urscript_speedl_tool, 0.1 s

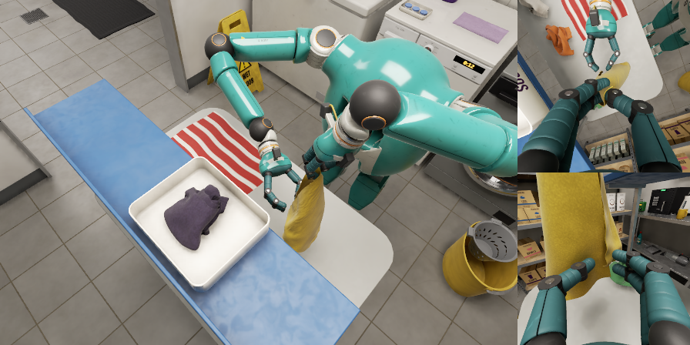R 98 754 404, 31 15 -94, -95 0 -32, 24, tips 0 -21 145, 12 20 146, -12 20 147. L 136 567 384, -18 97 16, 95 14 26, 0, tips 0 2 144, 12 1 147, -12 -3 147. Base. Camera 1809, 2 83 55, 100 -2 0

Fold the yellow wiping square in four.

speedl(in_tool([0.004, -0.002, 0.032, 0.00, 0.00, 0.00]), a=5) # right
rq_move(206) # right
set_thumb([0.000, 0.000, 0.000]) # right
set_index([0.000, 0.000, 0.000]) # right
set_middle([0.000, 0.000, 0.000]) # right
speedl(in_tool([0.000, 0.000, 0.000, 0.00, 0.00, 0.00]), a=5) # left
rq_move(255) # left
set_thumb([0.000, 0.000, 0.000]) # left
set_index([0.000, 0.000, 0.000]) # left
set_middle([0.000, 0.000, 0.000]) # left
set_base([0.000, 0.000, 0.00])
